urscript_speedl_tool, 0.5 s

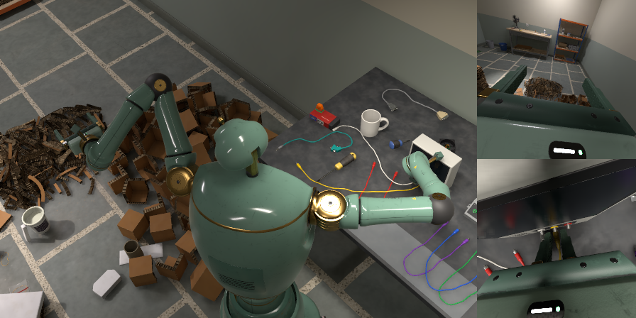R 547 1572 1119, 37 88 30, 62 0 -78, 17. L -689 1141 1133, -62 7 78, 79 4 62, 110. Base. Camera 2421, -9 77 63, 99 11 0

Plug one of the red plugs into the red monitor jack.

speedl(in_tool([0.006, -0.042, -0.075, 0.05, 0.02, -0.08]), a=5) # right
rq_move(208) # right
speedl(in_tool([0.000, 0.000, 0.000, 0.00, 0.00, 0.00]), a=5) # left
rq_move(0) # left
set_base([0.000, 0.000, 0.000])
